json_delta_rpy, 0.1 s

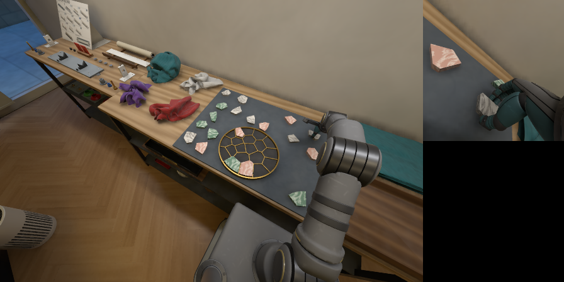R 659 -3 28, 0 0 -100, 97 -24 0, 32, tips 13 17 105, 18 61 105, 3 62 105. Base. Camera 2 196 635, 49 29 -82, 51 -86 0

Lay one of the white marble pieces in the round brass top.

{"arm": {"grip": 0.41, "thumb": {"thumb_x": 0.1, "thumb_y": 4.6, "thumb_z": -0.8}, "index": {"index_x": -1.0, "index_y": -2.8, "index_z": -0.2}, "middle": {"middle_x": -1.1, "middle_y": -1.1, "middle_z": -0.7}}}
